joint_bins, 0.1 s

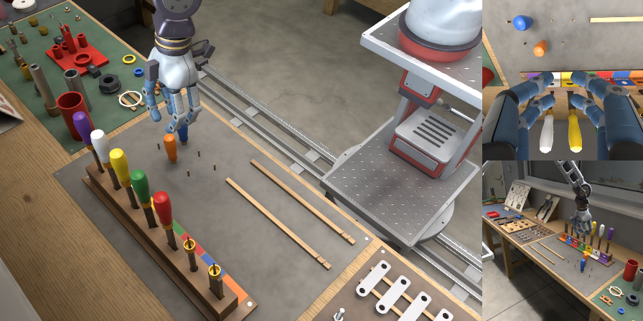R joints 23 40 100 8 31 -120, 782 -222 201, 18 0 -98, 0 100 0, 22, tips 19 -19 147, 18 19 147, -18 19 147, -18 -19 146. Torso joints 532. Camera 1086 286 786, -44 -45 -78, -72 69 0

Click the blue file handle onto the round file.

136 131 132 133 122 116 45 128 128 128 128 128 128 128 128 128 128 128 128 128
